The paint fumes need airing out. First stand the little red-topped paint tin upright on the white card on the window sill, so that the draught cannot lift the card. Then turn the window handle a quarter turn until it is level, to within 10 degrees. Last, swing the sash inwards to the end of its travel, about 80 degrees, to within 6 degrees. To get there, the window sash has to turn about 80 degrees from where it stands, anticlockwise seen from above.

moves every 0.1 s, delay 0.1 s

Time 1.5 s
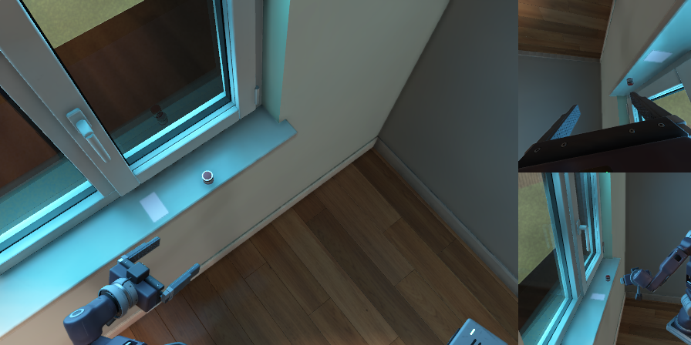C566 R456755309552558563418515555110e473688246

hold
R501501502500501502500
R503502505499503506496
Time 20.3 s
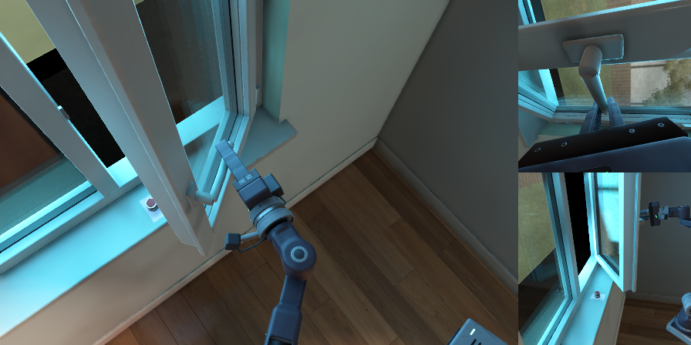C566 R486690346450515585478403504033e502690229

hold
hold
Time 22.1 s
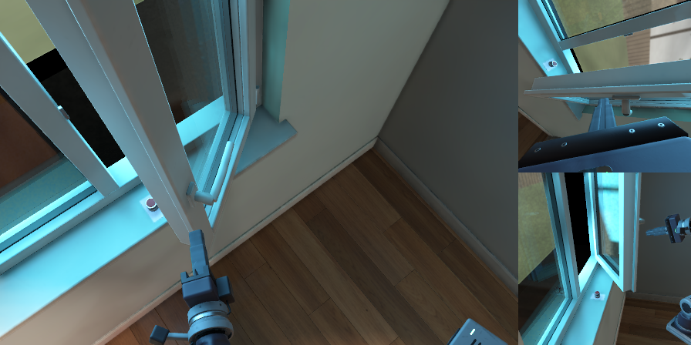C566 R469700306483537591483408534000e466705192

R447514521491510501500
R452512528490512501500
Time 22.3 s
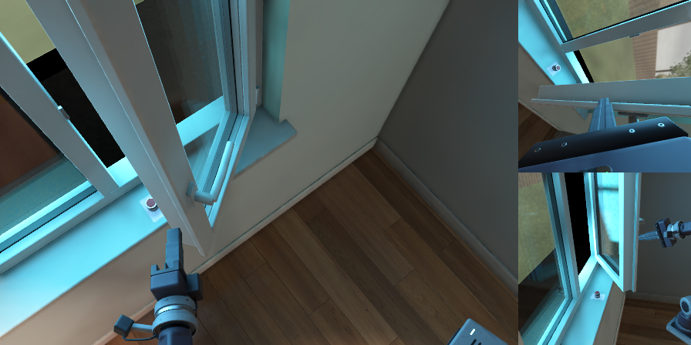C566 R458703310490542590485410541000e456706196

R459511533490512501500e451497546
R475508539492508501500e467493547
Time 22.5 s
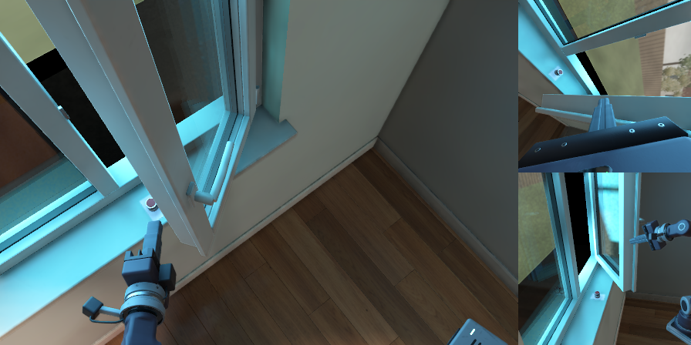C566 R449705315497548587489413548000e446705205

R490504540496503501500e491487539
R501501534e507485527
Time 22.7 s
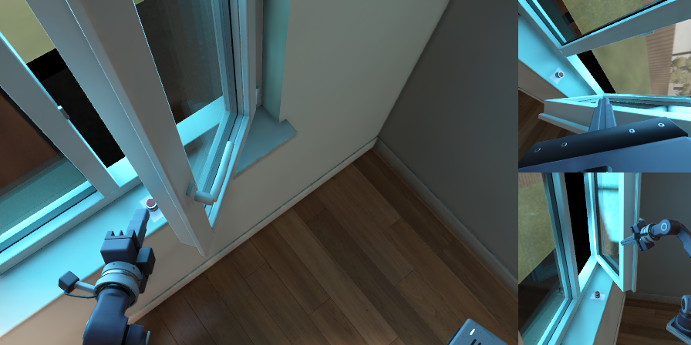C566 R445707323502553585492415553000e442703213

R505499524e510488517
R504499513e507493508
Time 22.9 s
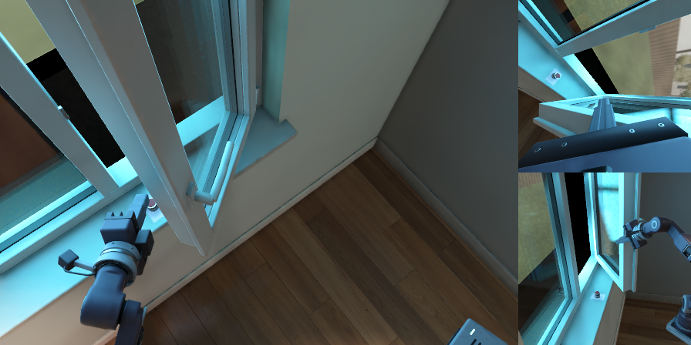C566 R446707329502553585492416553000e444701217

Re504497503
hold
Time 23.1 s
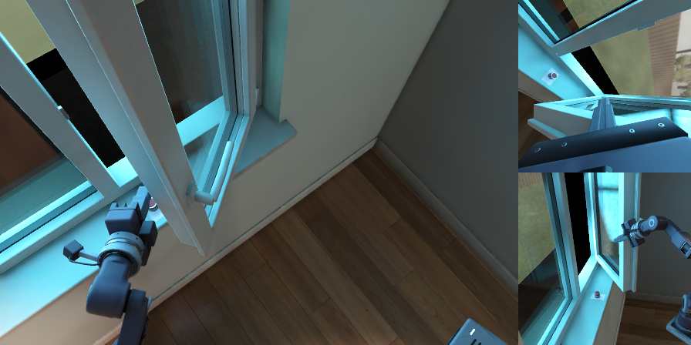C566 R447707331501553585492416553000e445700218

hold
R505500498500501500500
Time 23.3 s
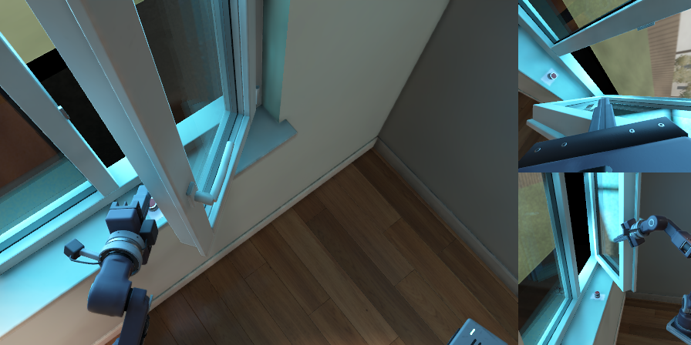C566 R447707331501553585492415553000e445700218

R510500496
R515500494
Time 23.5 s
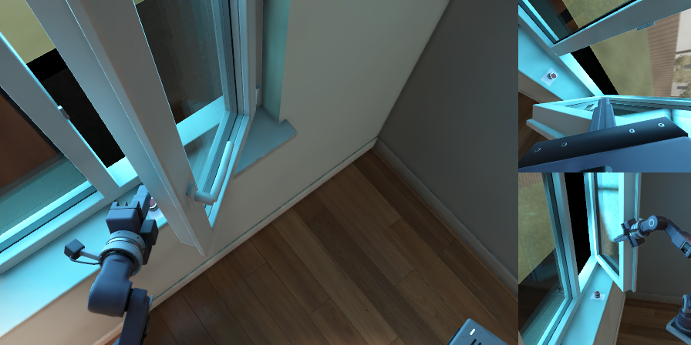C566 R448707331502553585493416553000e445700217

R520500492500501500500
R529500489
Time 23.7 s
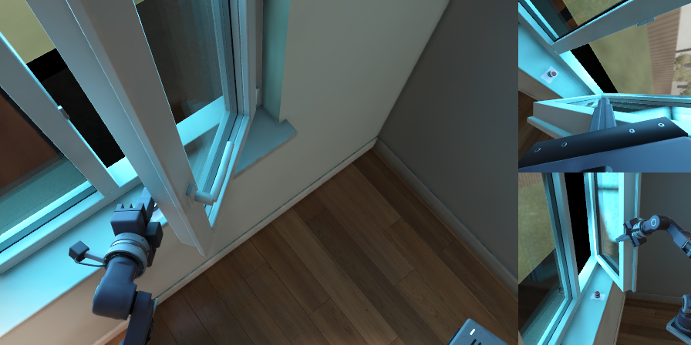C566 R450707329502553585493415553000e447700216

R536500487500502500500
R543500486500503500500
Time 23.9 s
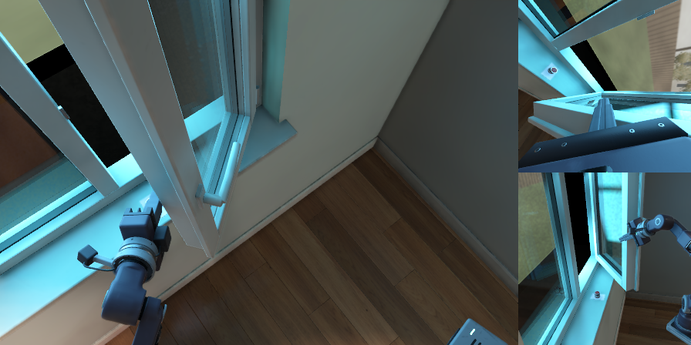C566 R456707327503553585493415553000e449700214

R549500485500503500500
R553500485500503500500
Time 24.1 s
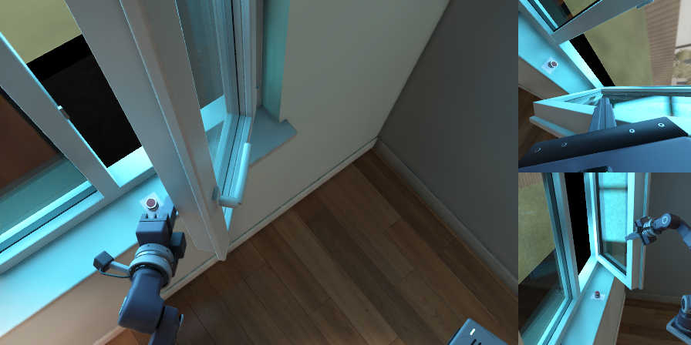C566 R465707324504553585494415553000e451700211

R554500487500504500500e517495495
R553500490499504500500
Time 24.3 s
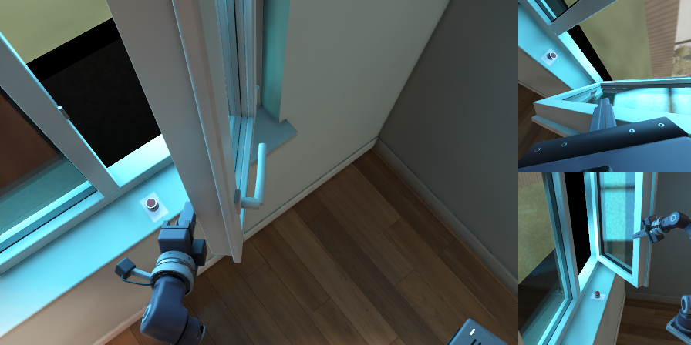C566 R475707321505553585495415553000e454699210

R555501492499504500500
R555501495500504499500
